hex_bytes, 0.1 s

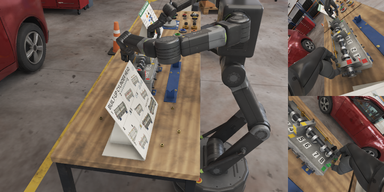R 53 672 1693, 0 100 0, -100 -1 -9, 11, tips 15 28 124, 15 65 125, 7 44 74, -10 41 66, -21 39 59. L -80 673 1323, 0 100 0, -1 0 -100, 11, tips 15 -28 124, 15 -65 126, 6 -43 74, -10 -41 65, -22 -39 59. Base. Camera 860, -1 55 84, 100 1 0

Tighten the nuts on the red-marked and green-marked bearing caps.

7FE80380480280381CEDF7FF8408007FC7D48018008008008008008008008008007FB7FF8027FD80381CEF28027CC80D801856800800800800800800800800800800800800800
